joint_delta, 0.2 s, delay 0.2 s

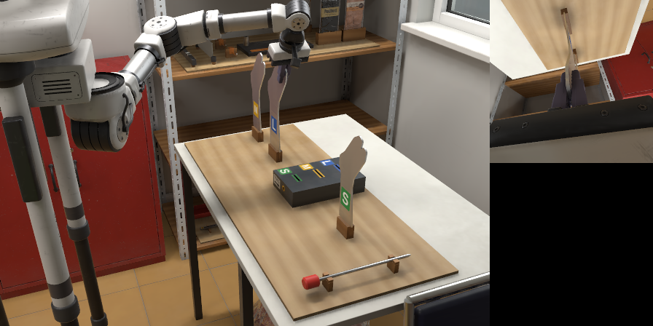R joints -68 108 88 80 96 105 71, 741 345 300, -8 42 -90, -99 -17 0, 4. Torso joints 664. Base. Camera 376 -1142 827, 14 87 -47, 98 -18 -3

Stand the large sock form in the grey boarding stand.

R511531483466481524526496 B500500500
